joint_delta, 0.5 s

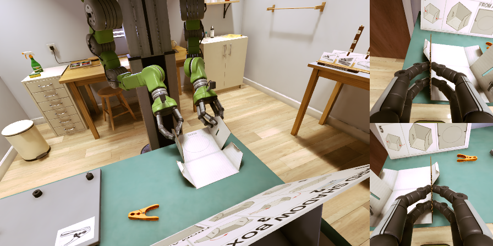R joints -26 -45 58 94 0 -74 144, 502 -76 87, 76 3 -65, -5 -99 -9, 0, tips 18 -5 146, 18 7 146, -18 6 146, -18 -5 145. L joints -24 -46 59 94 3 -73 139, 503 86 89, 75 -4 -66, 3 -100 9, 0, tips 18 4 146, 18 -8 146, -18 -7 146, -18 5 145. Torso joints 632. Base. Camera 975 -194 467, -78 27 -56, 37 93 -7

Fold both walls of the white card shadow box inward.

R557634669286781122537501t500522487i500469481m500472482r500528483 L545636670282757120556500t500479487i500531480m500529482r500473483 B500500500
